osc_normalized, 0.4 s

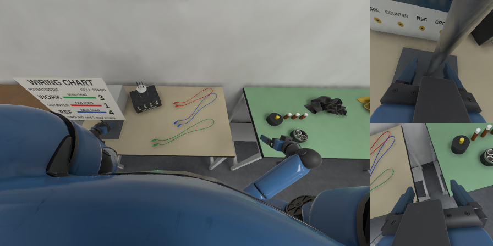R 449 -403 241, 66 5 -75, 8 -100 0, 94. L 410 691 40, 76 14 -63, 19 -98 0, 68. Base. Camera 94 14 882, 47 11 -87, 22 -98 0

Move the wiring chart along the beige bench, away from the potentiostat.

[0.000, 0.000, 0.000, 0.000, 0.000, 0.000, -1.00, 0.008, 0.002, -0.001, 0.000, 0.000, 0.007, 0.40, 0.000, 0.000, 0.000]
